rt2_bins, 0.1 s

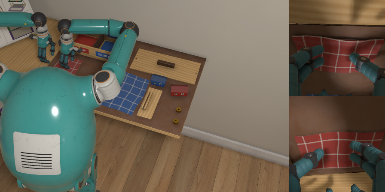R 398 4 102, 2 5 -100, -95 32 -1, 44, tips 0 -31 145, 12 30 147, -12 30 147. L 430 117 101, -1 -4 -100, 95 -31 0, 44, tips 0 31 145, 12 -30 146, -12 -30 147. Base. Camera -883 -405 1349, 66 1 -75, 6 -100 4

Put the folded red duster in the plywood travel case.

0 128 131 114 128 128 128 166 128 128 128 128 128 128 128 128 128 126 125 114 128 128 128 165 128 128 128 128 128 128 128 128 128 128 128 128
